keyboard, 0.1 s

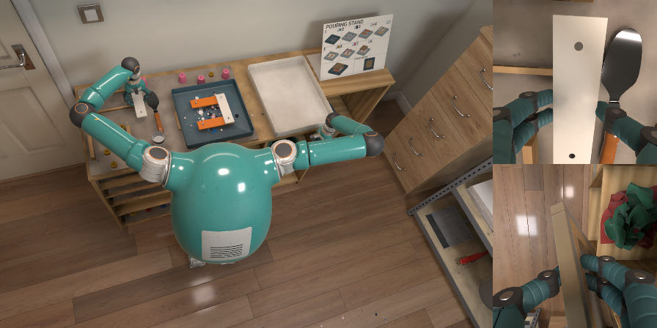R 552 1490 894, 0 100 0, -38 -1 92, 9, tips 0 -13 144, 12 13 145, -12 12 146. L -331 1390 1016, -1 100 0, 95 1 32, 40, tips 0 29 145, 12 -28 147, -12 -28 146. Base. Camera 1476, 11 88 46, 99 -13 0

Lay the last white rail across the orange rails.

R> x8 L> d27 s4 x15
